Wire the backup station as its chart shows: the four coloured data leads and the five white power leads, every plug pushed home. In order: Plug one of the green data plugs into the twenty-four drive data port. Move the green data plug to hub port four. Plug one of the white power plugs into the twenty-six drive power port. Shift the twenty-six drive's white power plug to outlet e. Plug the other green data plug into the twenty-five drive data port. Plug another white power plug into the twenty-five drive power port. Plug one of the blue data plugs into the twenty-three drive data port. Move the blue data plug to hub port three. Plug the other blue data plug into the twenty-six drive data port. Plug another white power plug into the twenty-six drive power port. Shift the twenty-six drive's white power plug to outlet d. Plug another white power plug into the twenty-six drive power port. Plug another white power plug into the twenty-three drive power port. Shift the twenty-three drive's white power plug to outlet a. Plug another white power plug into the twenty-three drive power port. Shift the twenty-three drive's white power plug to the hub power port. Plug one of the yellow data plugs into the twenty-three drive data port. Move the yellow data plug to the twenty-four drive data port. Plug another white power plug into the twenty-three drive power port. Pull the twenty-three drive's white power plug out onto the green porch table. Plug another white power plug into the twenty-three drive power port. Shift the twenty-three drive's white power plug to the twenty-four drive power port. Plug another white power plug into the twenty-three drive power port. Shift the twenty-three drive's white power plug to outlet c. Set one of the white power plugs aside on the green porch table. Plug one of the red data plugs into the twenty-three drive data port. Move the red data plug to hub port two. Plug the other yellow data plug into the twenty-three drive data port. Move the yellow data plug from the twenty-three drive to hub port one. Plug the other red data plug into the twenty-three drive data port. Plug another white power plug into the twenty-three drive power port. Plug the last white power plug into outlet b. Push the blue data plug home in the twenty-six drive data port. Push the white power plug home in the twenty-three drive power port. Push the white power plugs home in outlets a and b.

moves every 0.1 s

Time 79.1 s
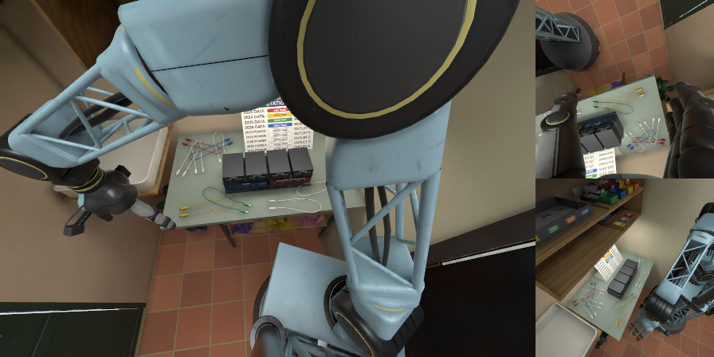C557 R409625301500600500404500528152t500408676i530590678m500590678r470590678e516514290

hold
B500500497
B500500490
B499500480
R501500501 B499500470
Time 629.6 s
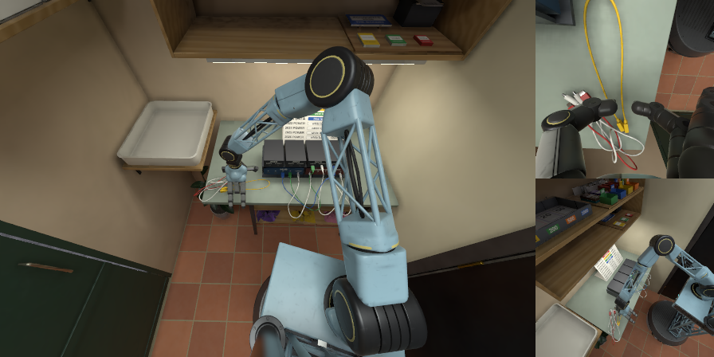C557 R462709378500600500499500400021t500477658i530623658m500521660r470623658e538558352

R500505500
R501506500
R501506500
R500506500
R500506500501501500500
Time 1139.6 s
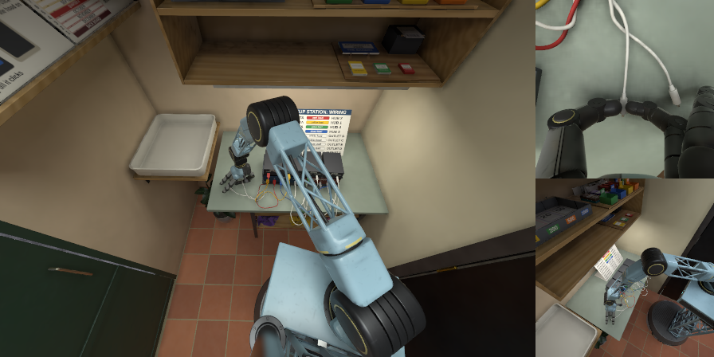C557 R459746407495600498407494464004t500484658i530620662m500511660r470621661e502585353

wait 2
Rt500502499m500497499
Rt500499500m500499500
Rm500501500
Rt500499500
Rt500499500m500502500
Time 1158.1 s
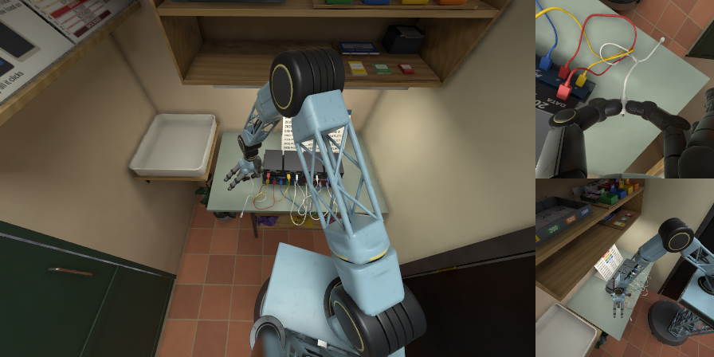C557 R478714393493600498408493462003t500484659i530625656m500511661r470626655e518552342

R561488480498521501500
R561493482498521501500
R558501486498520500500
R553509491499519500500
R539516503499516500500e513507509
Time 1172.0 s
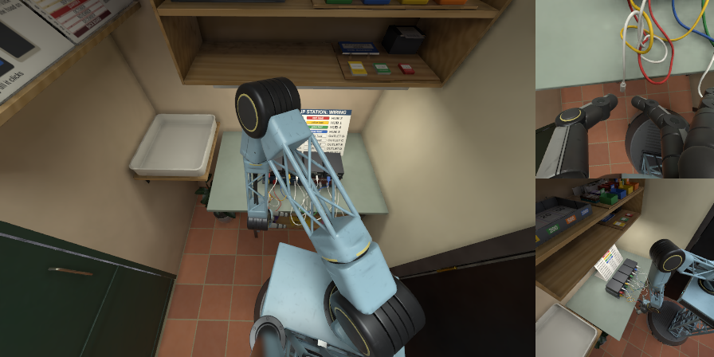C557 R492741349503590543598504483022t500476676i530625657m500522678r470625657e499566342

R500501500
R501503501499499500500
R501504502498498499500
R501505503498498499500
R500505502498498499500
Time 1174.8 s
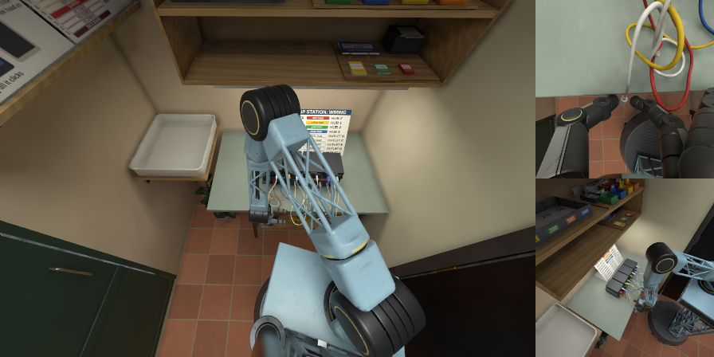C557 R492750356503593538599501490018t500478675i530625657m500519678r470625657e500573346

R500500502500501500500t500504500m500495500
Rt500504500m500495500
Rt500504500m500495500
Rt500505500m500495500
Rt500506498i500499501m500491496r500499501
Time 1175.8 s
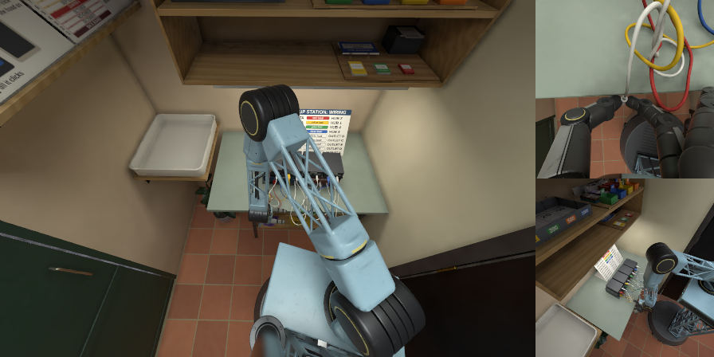C557 R492750356504593537599501489004t500484675i530621660m500511677r470617663e499573346

R500499501i500491507r500492506
R500497498i500491507r500492505
R500493495r500492505
R499487493i500492506r500492505e502487494
R500481492t500527486i500492505m500460475r500492505e502480490
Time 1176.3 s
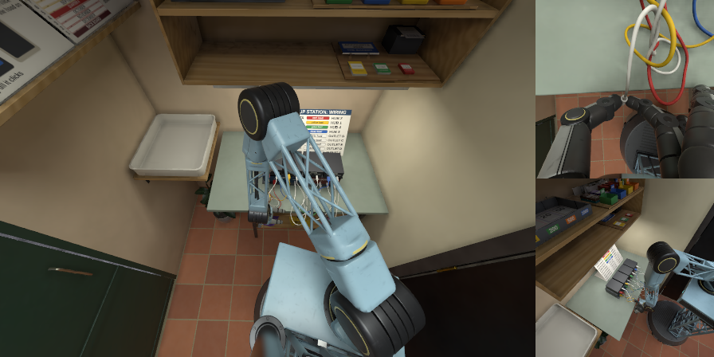C557 R492748354504593538599501489004t500484675i530613667m500511677r470605671e499570344

R500475493t500522489i500492505m500467481r500492504e503474486
R500473496t500517493i500492505m500474487r500493503e504472484
R500481499t500513495i500492505m500480491r500496502e502480488
Rr500497501
Ri500497501r500497501
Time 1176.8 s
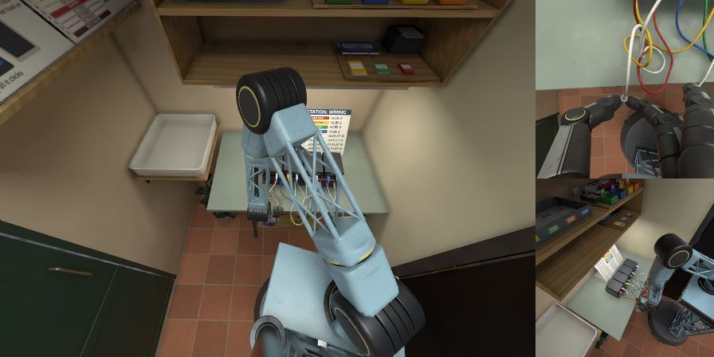C557 R492738353503593538599501489005t500483675i530601674m500511677r470596676e500560339

Ri500500499r500499500
Ri500501499r500499500
Ri500498501
Ri500508495r500508496
Ri500518489r500518490
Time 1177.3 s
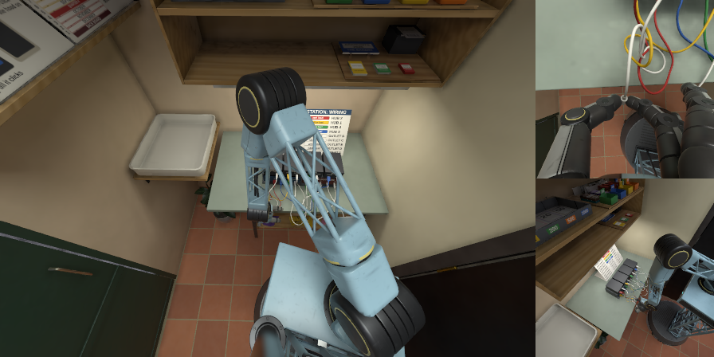C557 R492738352503593538599501489005t500483675i530600674m500511677r470595676e500560339

Rr500518490
Ri500517487r500518489
Ri500508493r500516488
Rr500513489
Ri500506494
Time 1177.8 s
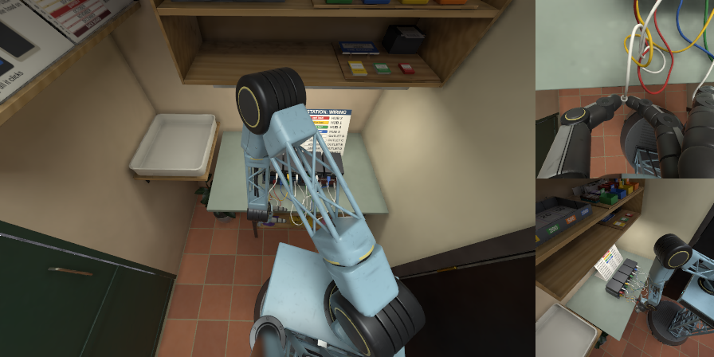C557 R492738352503593538599501489005t500483675i530620661m500511677r470621661e500560339

Ri500506494r500506494
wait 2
Rt500504499i500504497m500494498r500503497
Rt500509497i500500499m500486494r500499501
Rt500514494i500496503m500479490r500495504
Ri500492506r500493505
Rt500515494i500492506m500478490r500493505
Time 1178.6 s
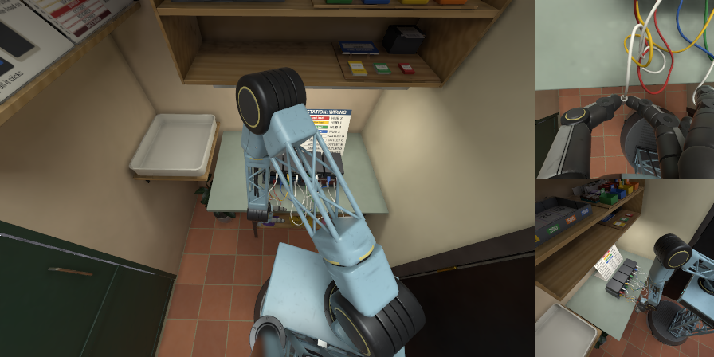C557 R492738352503593538599501489005t500483676i530616664m500511678r470612668e500560339

Ri500492506r500496503
Rt500514494i500492505r500499500
Ri500492505r500501499
Ri500492505
Ri500492505
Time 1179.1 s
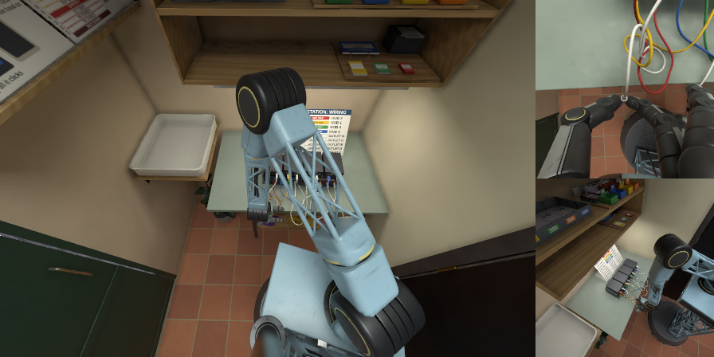C557 R492738352503593538599501489005t500483676i530604672m500511678r470604673e500560339

Ri500509494r500507495
Ri500517488
hold
Ri500516487r500507495
Rr500507495
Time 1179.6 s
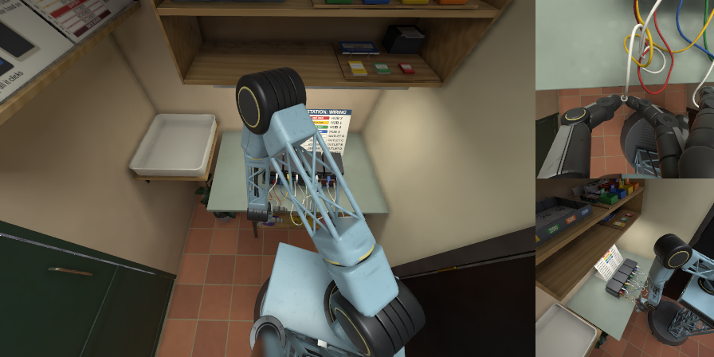C557 R492738352503593538599501489005t500483676i530622659m500511678r470606672e500560339

Rr500507495
Rr500507495
Rr500507495
hold
hold
R504494501
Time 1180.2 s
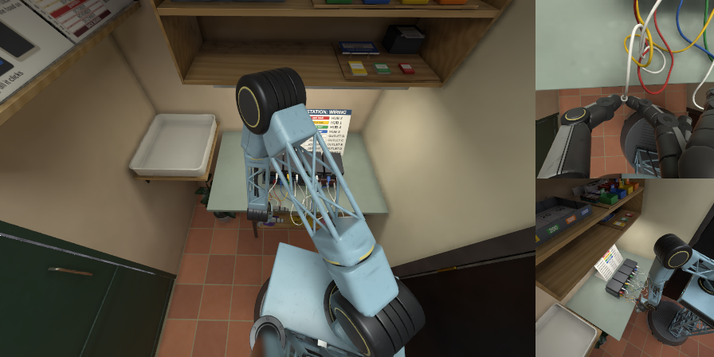C557 R492738352503593538599501489005t500483676i530626655m500511678r470610669e500560339

R508488502500498500500
R510484503501491502500
R510485502501483503500
R511485502502476503500
R512484502502472503500
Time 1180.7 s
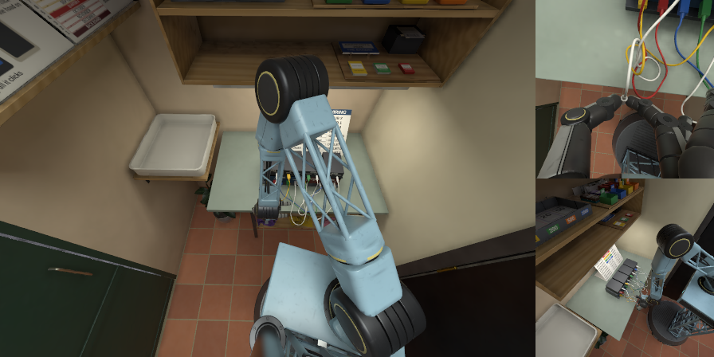C557 R496731353493592539599503510005t500483676i530626655m500511678r470610669e513554341

R513484501502469503500
R514484501502468502500e548487507
R515485501502468500500e543486502
R514485500502468498500e539484498
R515486501502468496500e533484494
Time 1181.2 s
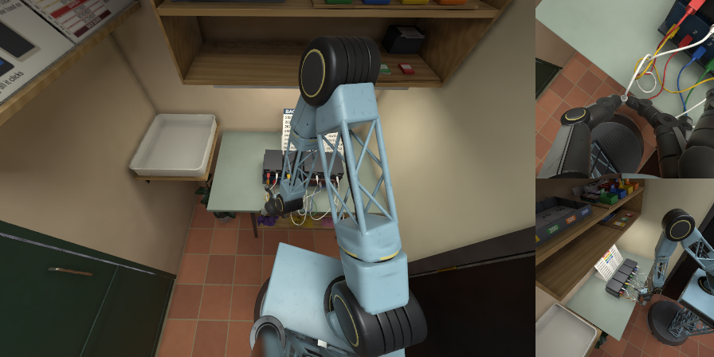C557 R502723354473591532579502561005t500483676i530626655m500511678r470610669e534546343

R515486501503468495500e526483491
R514487502503469493500
R514488502504470491500
R514489503504470489500
R514490503505471488500
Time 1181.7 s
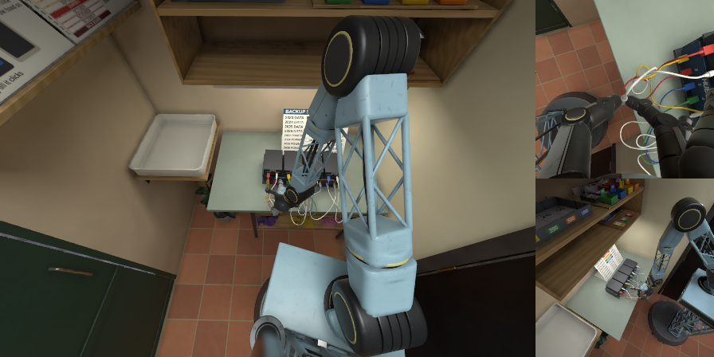C557 R509717354470593523540490591005t500483676i530626655m500511678r470610669e541538336

R514491504506472486500
R515492504506473484500
R514493505507473483500e460490478
R514495506508474482500e457494479
R514497507508477482500e453499480
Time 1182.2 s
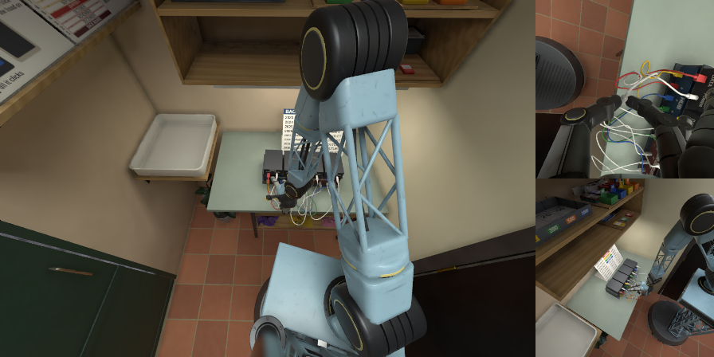C557 R517713357486596522482475595005t500483676i530626655m500511678r470610669e526532327

R513498507507479483500e450503479
R513499507508480483500e447507480
R513501508508481483500e446512481
R514502508508481483500e445516481
R515502510509479482500e443522482
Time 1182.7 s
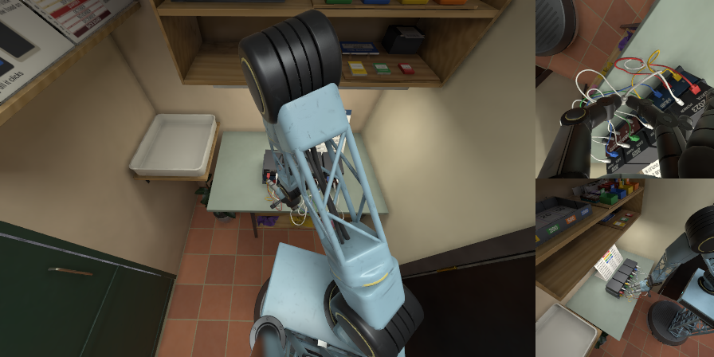C557 R524713361503595532442475578005t500483676i530626655m500511678r470610669e504536319

R517503511510478480500e441527483
R518503512511477479500e437536483
R519504512511476480500
R520504512511475481500
R521505511511475482500
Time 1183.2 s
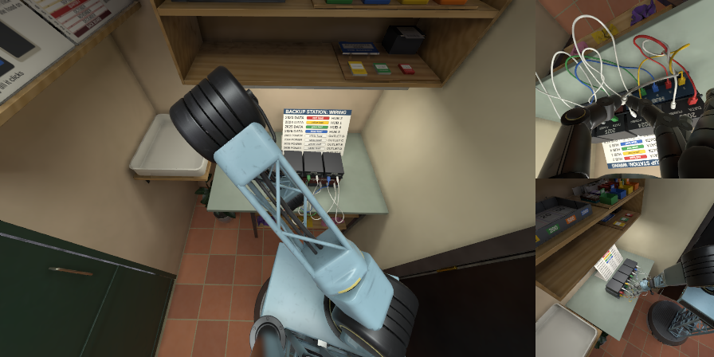C557 R534715367515584552410490543005t500483676i530626655m500511678r470610669e477553313

R521503510510475484500
R520502509509476487500
R519501507507478490500
R516501505505482493500
R514500504504489496500
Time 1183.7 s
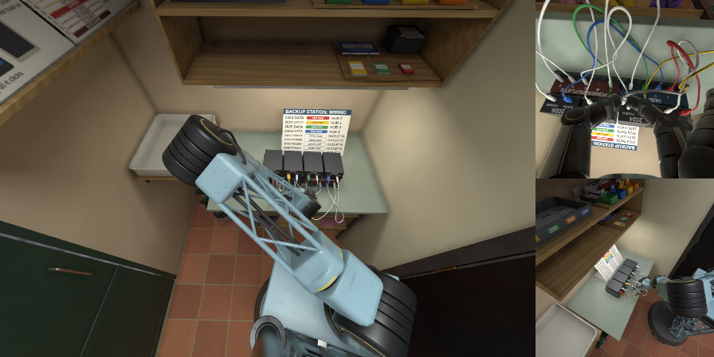C557 R542715372509575566400506506005t500483675i530626655m500511678r470610669e464575317

R513499503502495498500
R509499502
hold
R500500500
hold
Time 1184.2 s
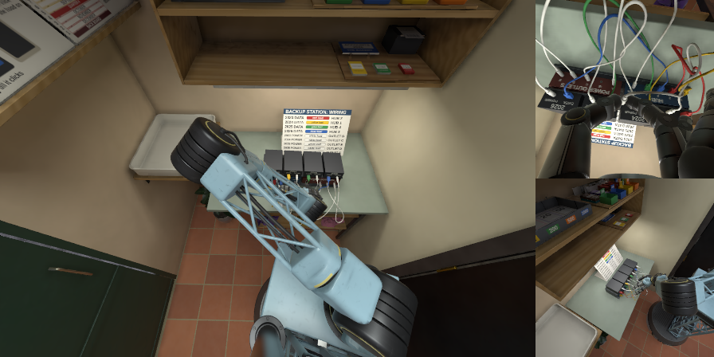C557 R546715373506573568400509499005t500483675i530626655m500511678r470610669e465579320

hold
hold
hold
R501500500
R505501500
R511503500
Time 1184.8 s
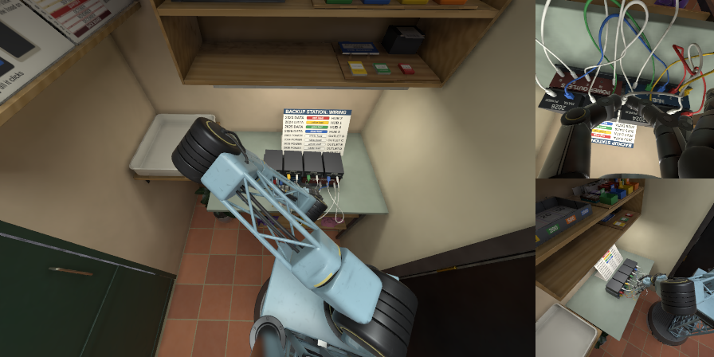C557 R547715373506573568400509500005t500483675i530626655m500511678r470610669e466579321

R516505501
R520506502
R523507502501500501500e513520524
R526509503e514523526
R525513505
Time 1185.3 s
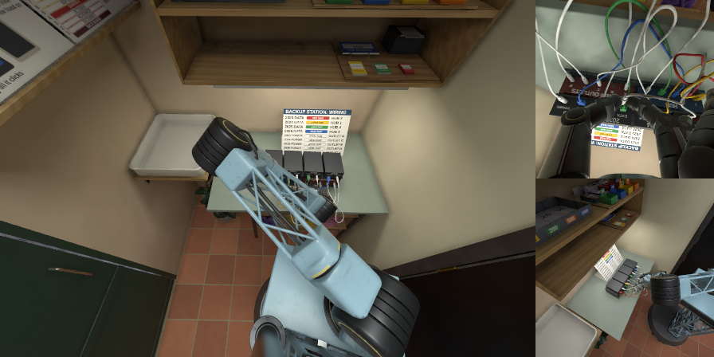C557 R558719375506573569400508500005t500483675i530626655m500512678r470610669e471587331

R522516507
R516519510
R512521512
R508520514
R505519513
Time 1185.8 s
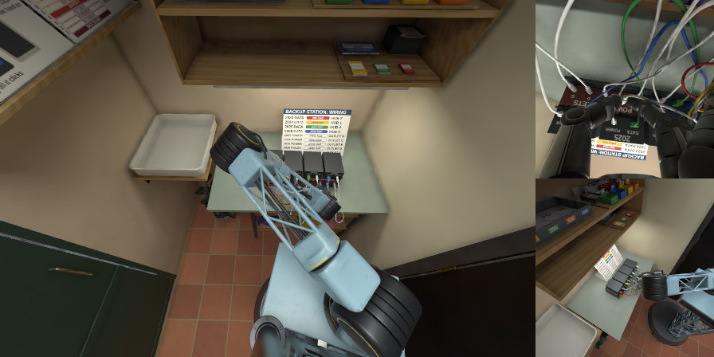C557 R564728380506572569400508500005t500483675i530626655m500512678r470610669e477599341

R504516512
R503513512
R503510509
R502508507
R501505504
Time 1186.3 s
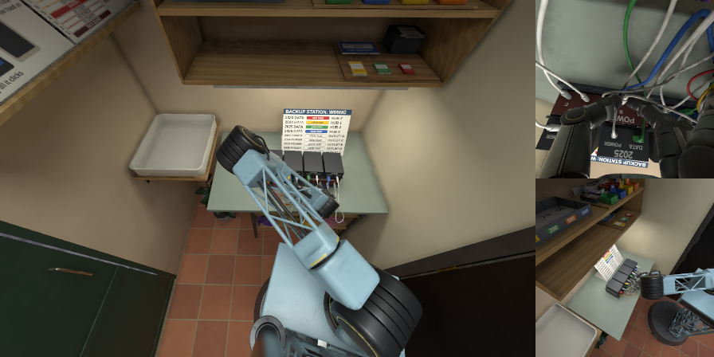C557 R566735386506572569400508500005t500483675i530627655m500512678r470610669e479605344

hold
hold
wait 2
R501501505500499500500
R502502509500497500500
R502502511500496500500
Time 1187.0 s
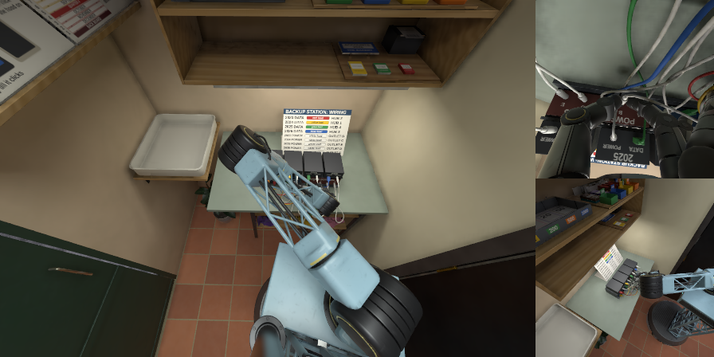C557 R566736388504573569400508497005t500483675i530627654m500512678r470610669e481605345

R502502511500497499500
R502502512501497499500
R502502511500497500500
R502502507500498500500e501504502
hold
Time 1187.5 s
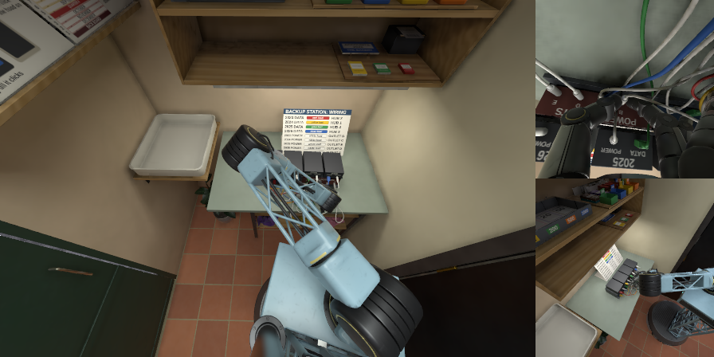C557 R566736392501572569401508492005t500484675i530628654m500512678r470611668e483607347

hold
hold
hold
hold
hold
hold
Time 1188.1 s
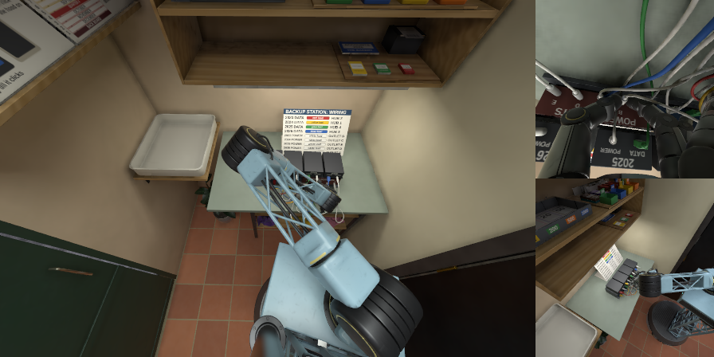C557 R566736392501572569401508492005t500484675i530628654m500512678r470611668e483607347

hold
hold
hold
hold
hold
hold
hold
hold
hold
hold
R500500501
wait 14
R500501503500501500500
R500501506500502500500
R500501507
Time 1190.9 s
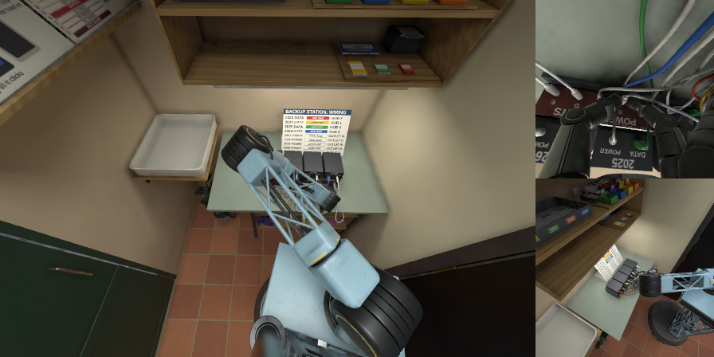C557 R566736394501572569401508493005t500484675i530628654m500512678r470612668e483607347

R501501506
R501501506
R501500506
Rr500507495
hold
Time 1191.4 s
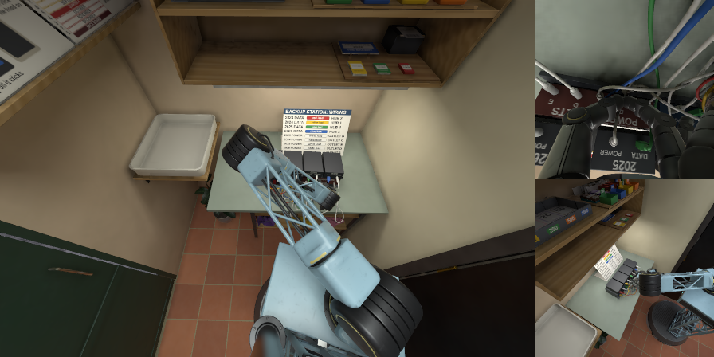C557 R566736395501572569401508493000t500487674i530628654m500505676r470614666e483606347

Rr500507495
Rr500507495
Rr500506494
R500500502r500507493
Rr500506494
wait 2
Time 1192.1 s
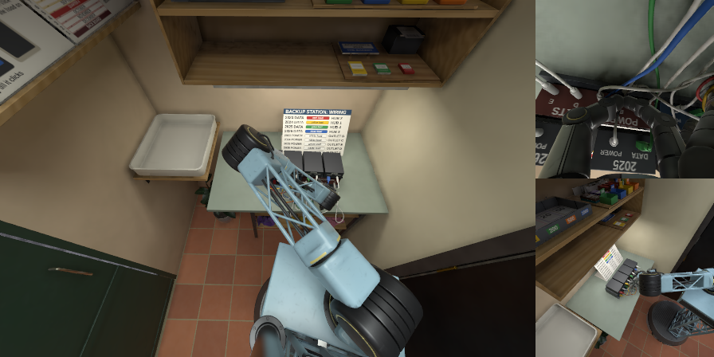C557 R567736395501572569401508493000t500487674i530628654m500505676r470620661e483606347

Rr500506494
hold
Rr500506494
hold
Rr500506494
hold
Rr500506494
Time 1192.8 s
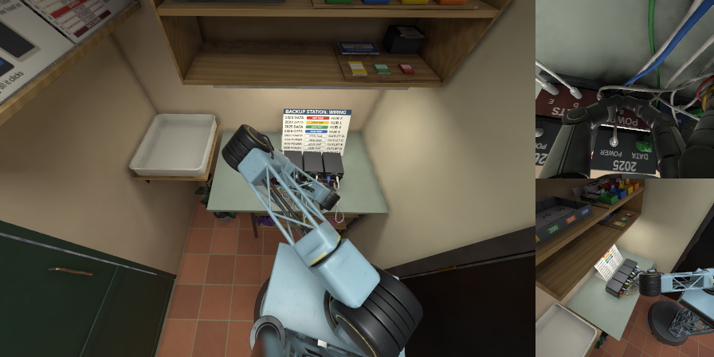C557 R567736395502572569401508493000t500487674i530628654m500505676r470621660e483606347

hold
Rr500506494
hold
R500500500r500506494
R499499494r500506494
R498497488
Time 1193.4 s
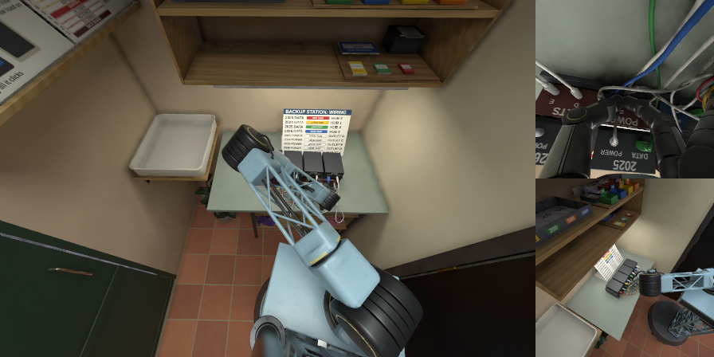C557 R566736394502572569401508494000t500487674i530628654m500505676r470622659e483606347

R498495481r500506494
R498492477
R497487474i500499501
R496482475e489489490
R496484483e491489491
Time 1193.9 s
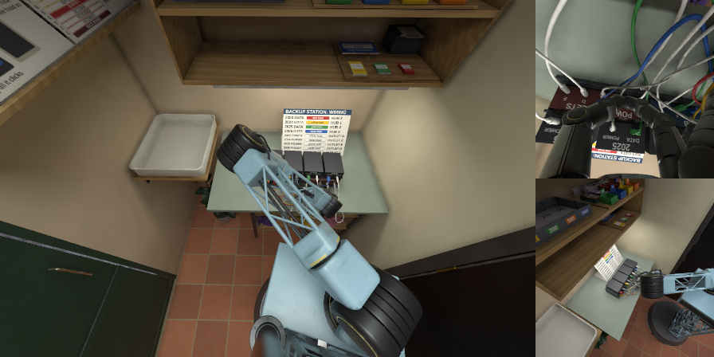C557 R565731383502572569401509494000t500487674i530627655m500505676r470624658e479603343

R498492493
R500498500
R501500501
R500500499
R500500499
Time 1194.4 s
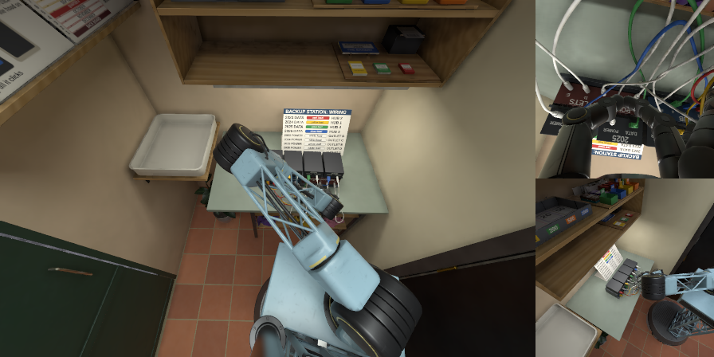C557 R565729381502572569401509494000t500487674i530626655m500505676r470624658e478601342

R500496499t500494502i500498502m500511502r500503497
R500490498t500491502m500514502r500504496
R500483497499500500500t500489502m500516502
R500477496498501500500
R502473497493502501500r500505495e503458488
